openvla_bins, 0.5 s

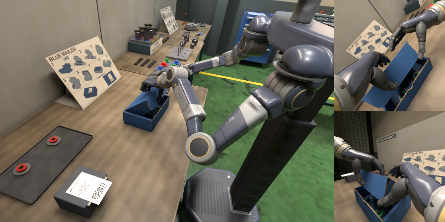R -46 -134 977, -41 84 -35, -76 -52 -38, 88, tips 17 -13 122, 21 91 126, 4 90 126, -13 91 122, -27 92 108. L -68 -83 909, -23 65 72, 62 67 -41, 69, tips 15 -6 125, 21 -90 125, 4 -91 125, -12 -91 122, -28 -93 108. Base. Camera 1481, 8 -79 -61

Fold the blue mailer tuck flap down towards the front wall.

140 125 134 159 110 82 195 125 138 129 128 128 128 128 128 128 128 128 128 128 128 128 129 131 130 128 128 128 177 129 129 128 128 128 128 128 128 128 128 128 128 128 128 128 128 128 128
